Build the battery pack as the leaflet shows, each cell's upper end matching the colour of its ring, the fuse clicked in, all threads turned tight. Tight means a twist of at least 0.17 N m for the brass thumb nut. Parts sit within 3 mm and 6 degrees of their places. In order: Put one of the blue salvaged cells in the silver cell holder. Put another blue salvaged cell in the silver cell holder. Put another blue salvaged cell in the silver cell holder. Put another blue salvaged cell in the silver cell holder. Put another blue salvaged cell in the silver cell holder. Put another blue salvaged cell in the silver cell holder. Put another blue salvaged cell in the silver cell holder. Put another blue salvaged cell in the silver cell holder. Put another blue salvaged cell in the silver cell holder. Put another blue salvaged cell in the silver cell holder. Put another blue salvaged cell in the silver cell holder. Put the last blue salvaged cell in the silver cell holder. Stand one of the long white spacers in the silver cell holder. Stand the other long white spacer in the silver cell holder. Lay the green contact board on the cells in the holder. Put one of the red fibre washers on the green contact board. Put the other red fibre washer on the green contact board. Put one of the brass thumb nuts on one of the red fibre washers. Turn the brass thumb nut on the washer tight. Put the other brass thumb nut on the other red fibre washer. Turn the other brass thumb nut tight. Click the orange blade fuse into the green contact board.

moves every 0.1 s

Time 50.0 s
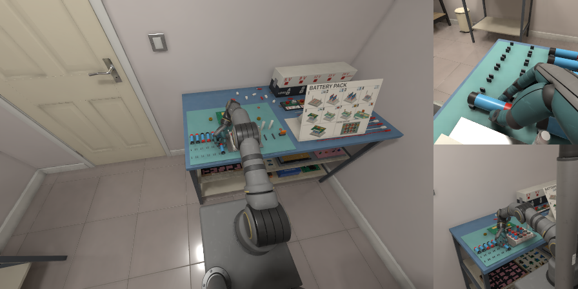C553 R503657365523573436403516483006t513525605i513551606m506537562e522594329

Rt500507498i501493498
R501496500501500500500t500505498i501494498m500500497
R501489500502500500500m500500497
R502478500507500502500
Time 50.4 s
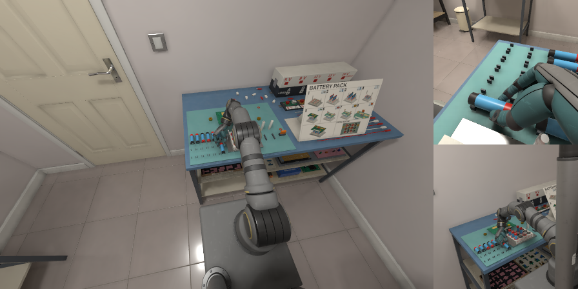C553 R503655365523574437403516483007t512525604i513551606m506537558e522592328

R505467499516499505500
R510460497525498507500
R514457496530497507500
R518458496532497508500t501507499i501493498m500500499
